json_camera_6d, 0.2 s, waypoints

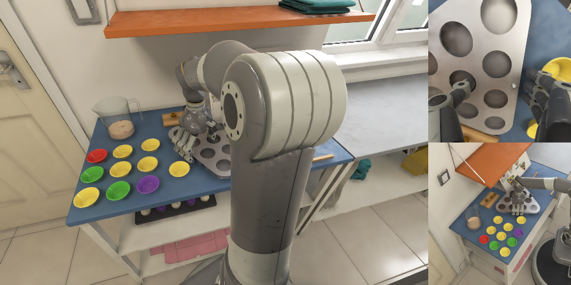R -58 14 738, 0 73 68, -71 48 -51, 106, tips 0 -66 176, 30 63 178, 0 63 178, -30 63 178. Base. Head -31 42. Camera 1299, 0 -74 -67
{"arm": {"position": [-0.058, 0.014, 0.738], "rotation": [0.701, 0.482, -0.525, -0.713, 0.477, -0.514], "gripper": 0.106, "thumb": [0.000, -0.066, 0.176], "index": [0.030, 0.063, 0.178], "middle": [0.000, 0.063, 0.178], "ring": [-0.030, 0.063, 0.178]}, "base": [0.000, 0.000, 0.000], "head": [-0.542, 0.737]}

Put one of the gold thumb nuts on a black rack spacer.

{"arm": {"position": [-0.059, -0.010, 0.717], "rotation": [0.708, 0.477, -0.521, -0.707, 0.488, -0.513], "gripper": 0.106, "thumb": [0.000, -0.065, 0.176], "index": [0.030, 0.064, 0.178], "middle": [0.000, 0.064, 0.178], "ring": [-0.030, 0.064, 0.178]}, "base": [0.001, 0.000, 0.001], "head": [-0.525, 0.735]}
